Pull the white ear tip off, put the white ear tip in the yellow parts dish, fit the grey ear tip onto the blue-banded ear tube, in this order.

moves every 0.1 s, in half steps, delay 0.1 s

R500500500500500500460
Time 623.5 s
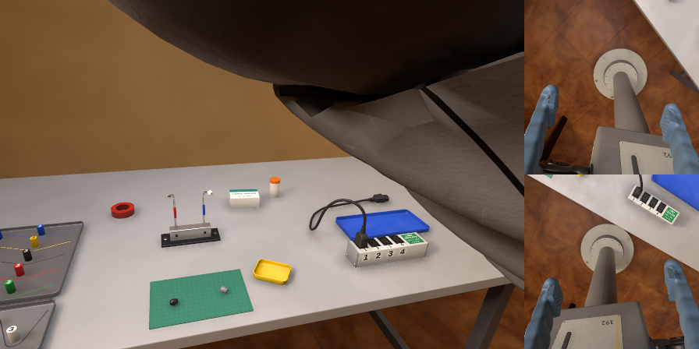C524 R572523387500600500559500581124e625488443 L539527335500600500559500581124e502490265

R490510507497502503460
R472524518493506510460
R447546535488512519460
R425564553479518527460
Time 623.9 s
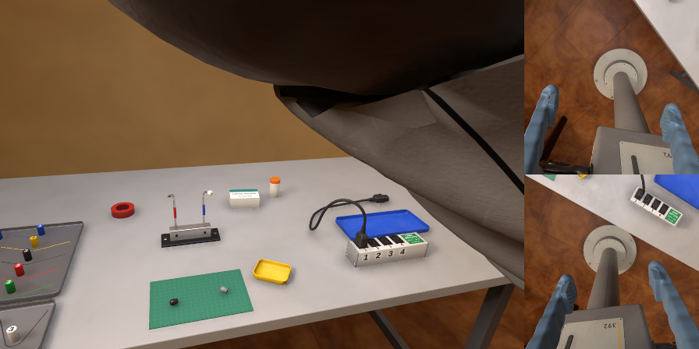C524 R570524388497600498560503580076e625490444 L539527335500600500559500581124e502490265

R408578564475522532460
R400586570472524535475
R397588570471526536500
R397588570468524536500
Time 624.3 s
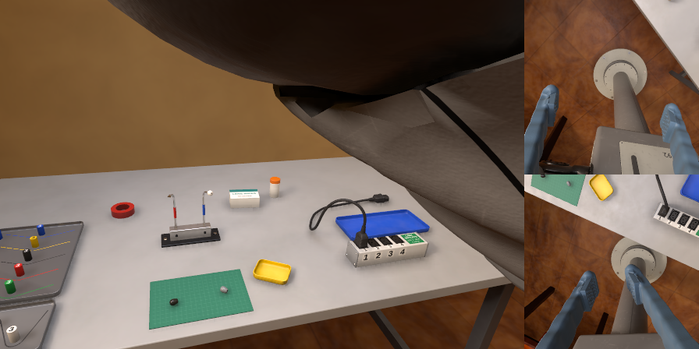C524 R556536398481597487567523571034e627505453 L539527335500600500559500581124e502490265

R395588572468524536500
R394588573467524535500
R395588572465524533500
R397588573465522533500
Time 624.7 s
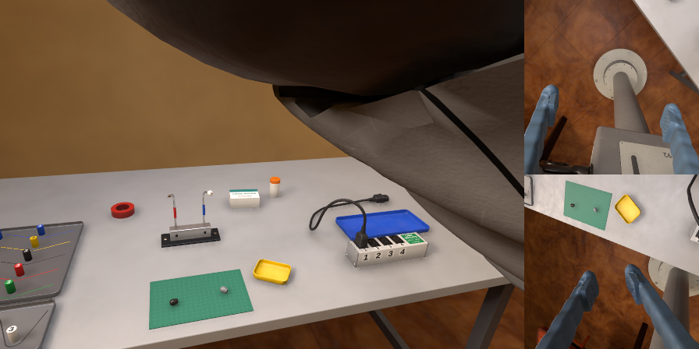C524 R540550409461588474568546556034e631525461 L539527335500600500559500581124e502490265

R397588573463522533500
R395588574463522533500
R395588574461520532500e510628493
R395588574460520531500
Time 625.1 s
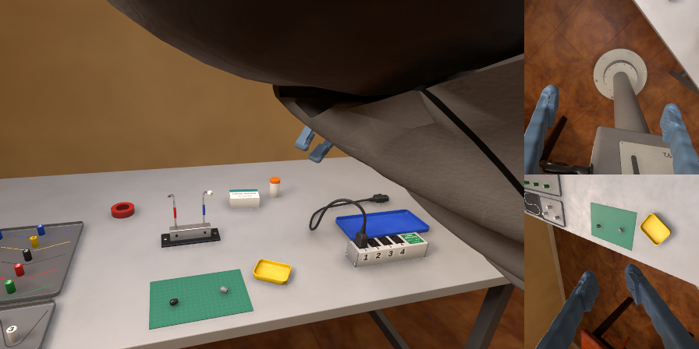C524 R524563420444574463564567537034e635544463 L539527335500600500559500581124e502490265

R397588573460518531500
R397588573458518529500
R394586570458516529500
R390584566458514529500
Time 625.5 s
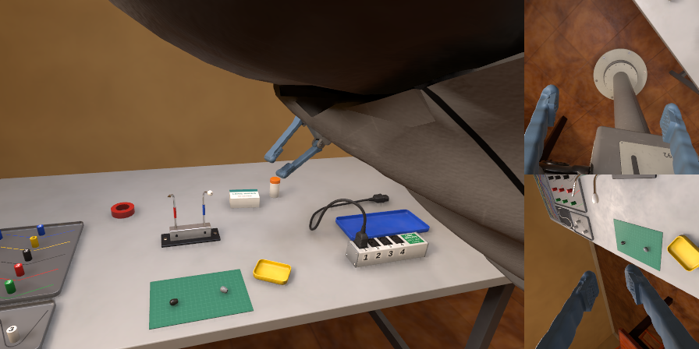C524 R508577431431556454556582515034e633562460 L539527335500600500559500581124e502490265

R382582556458512529500
R375578544461512526500
R382566522468510519500
R400548504479508513500
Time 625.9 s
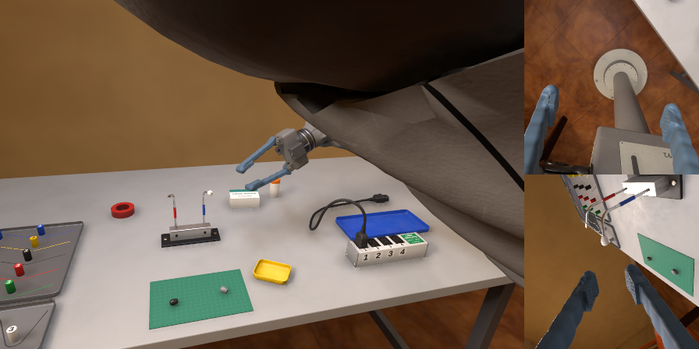C524 R490589440422534448544590493034e623577452 L539527335500600500559500581124e502490265

R429530493
hold
hold
hold
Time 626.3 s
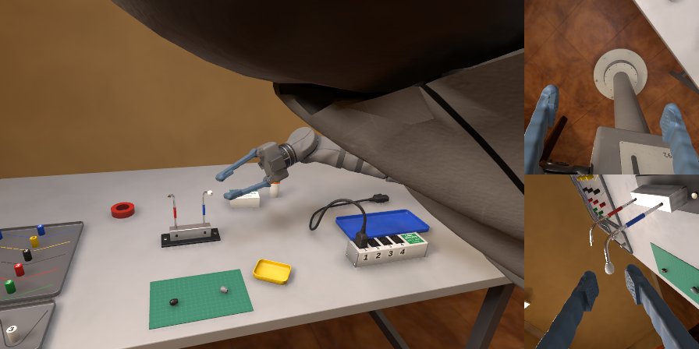C524 R479594439419528448540591486034e610581445 L539527335500600500559500581124e502490265

hold
hold
R484502488500500500494
R471504478500500500490
R461508471
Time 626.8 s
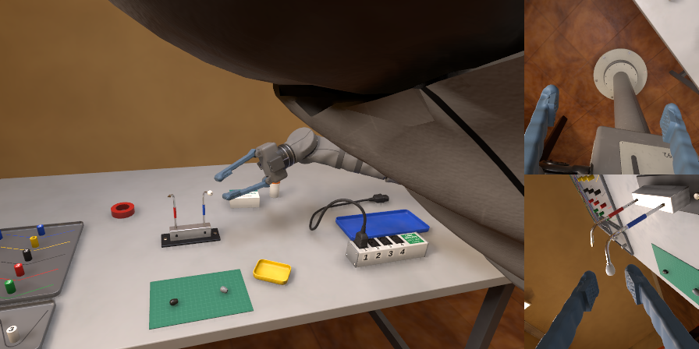C524 R478594439419528448540591486034e610581444 L539527335500600500559500581124e502490265

R463510473
R471510481
R478506485
hold
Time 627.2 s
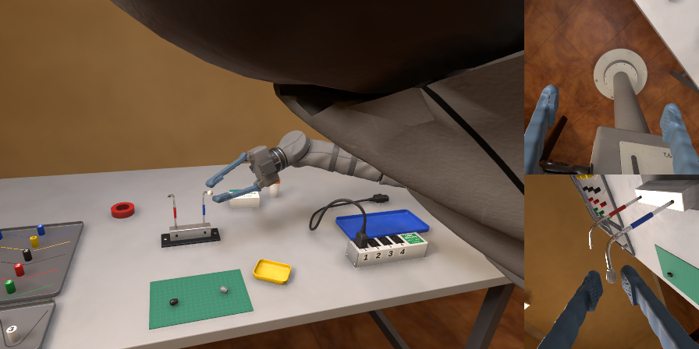C524 R473595435419527448540591486024e604580441 L539527335500600500559500581124e502490265

hold
hold
R500502500500500500476
hold
hold
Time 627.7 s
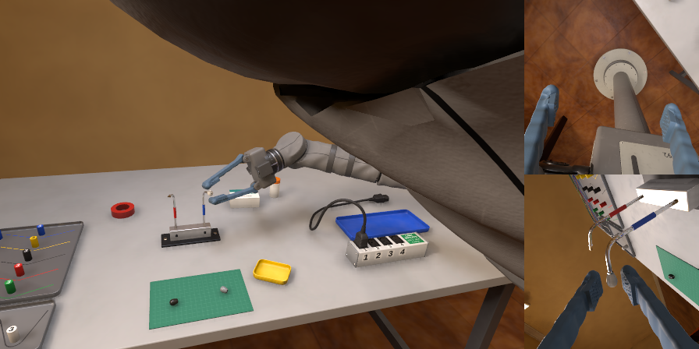C524 R471596434419527448540591486024e603580440 L539527335500600500559500581124e502490265

R500500500
hold
hold
hold
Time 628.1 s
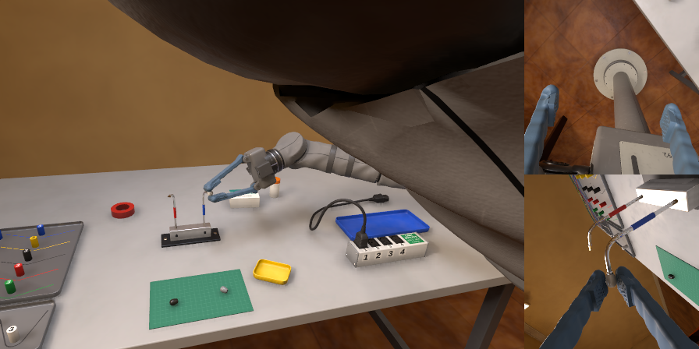C524 R471596434419527448540591486011e603580440 L539527335500600500559500581124e502490265

hold
R501498499
R503498497
R504496493
R507494490
R511492483
R515490478
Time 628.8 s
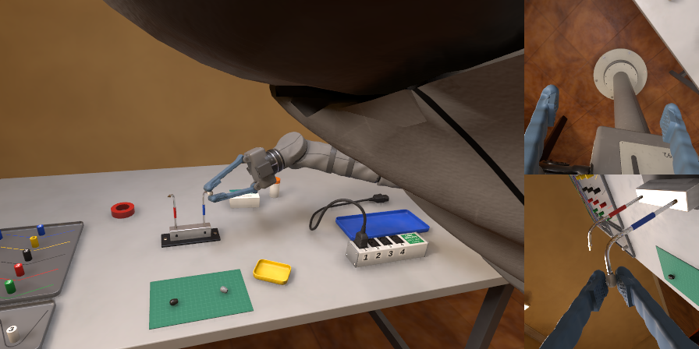C524 R471596434419528449540591486011e603581440 L538527335500600500559500581124e502490265

R518488473500498500500
R516488474
R511494483
hold
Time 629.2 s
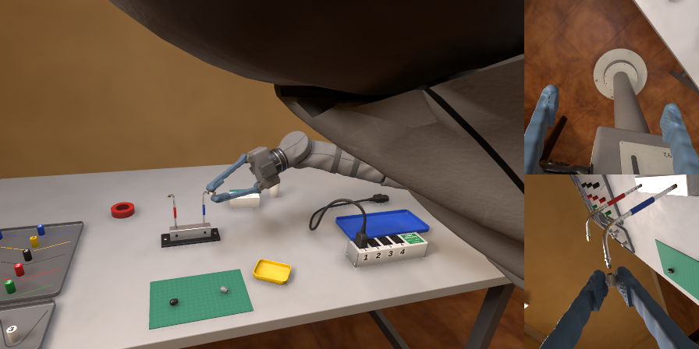C524 R474594430419528448540591487011e607582442 L539527335500600500559500581124e502490265

hold
hold
hold
R515502487500502489500
R533508474501504476500
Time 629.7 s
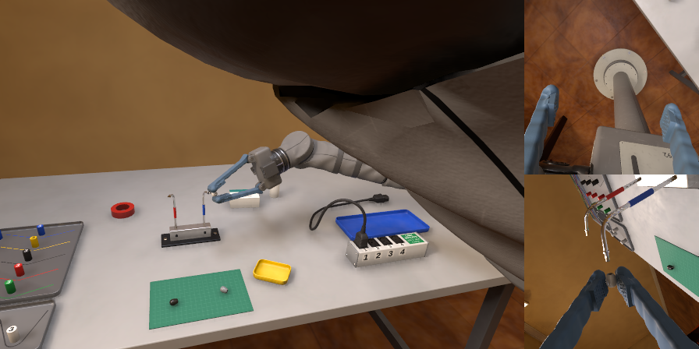C524 R474594429419528448540591487011e608582442 L539527335500600500559500581124e502490265

R557516458500510453500
R575528447500518431500
R587538444501526415500e521410550
R592546444504532407500e498400537
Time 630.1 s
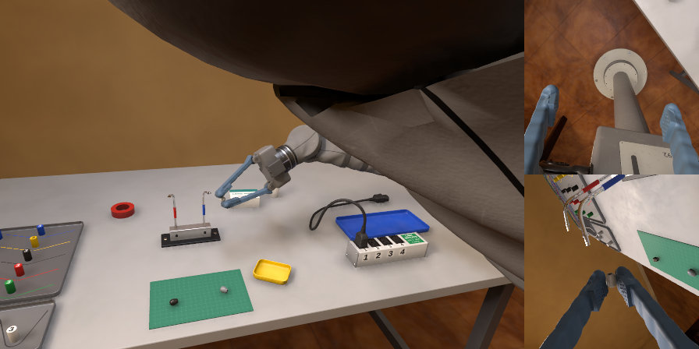C524 R481596423424543452556581484011e613578448 L539527335500600500559500581124e502490265

R594550451508538405500
R594554454512544406500
R590560458518550409500
R587568461521552412500
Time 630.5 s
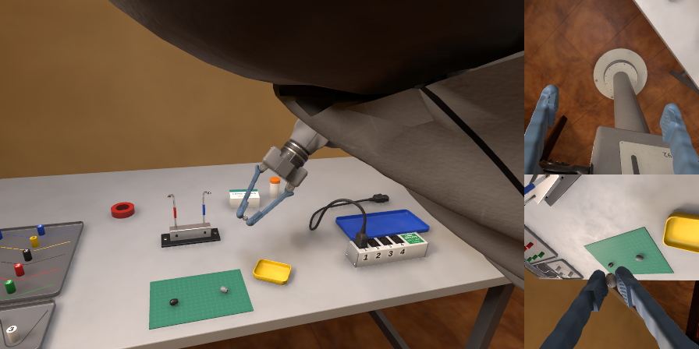C524 R495603415446576465584547473011e612563453 L539527335500600500559500581124e502490265

R574580469526556415500
R562586476529556420500
R544580486530548434500
R525564494526538450500
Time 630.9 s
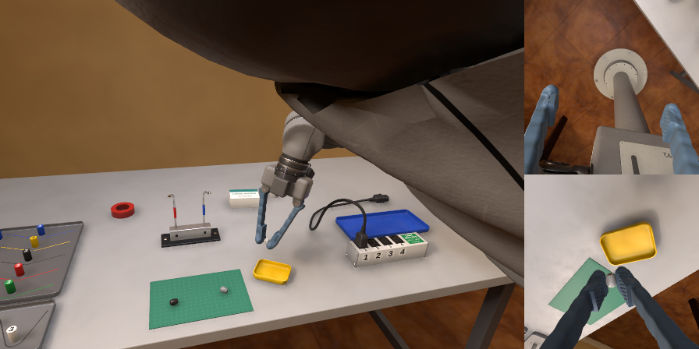C524 R507615409479597486587512451011e599552448 L539527335500600500559500581124e502490265

R513540498519524468500
hold
hold
hold
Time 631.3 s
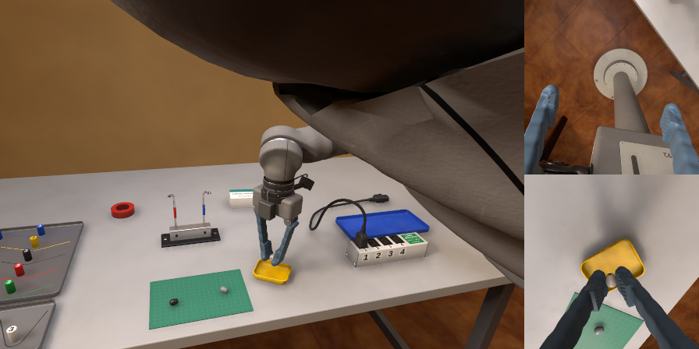C524 R510623409499600499579500438011e588549439 L539527335500600500559500581124e502490265

hold
R501516501
R503532500
R503542500
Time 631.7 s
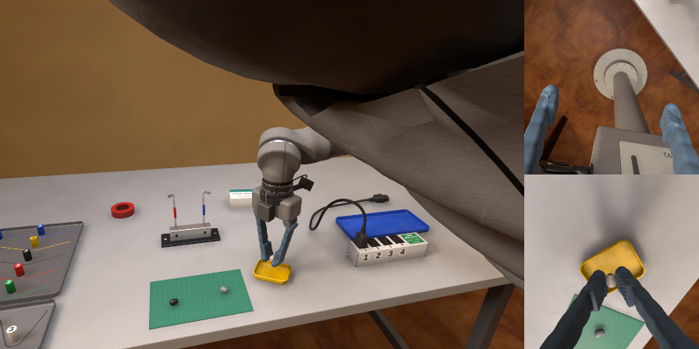C524 R511623408500600500578500438011e588549439 L539527335500600500559500581124e502490265

R501540501
R500532500
R500522500500500500510
R500514500500500500509
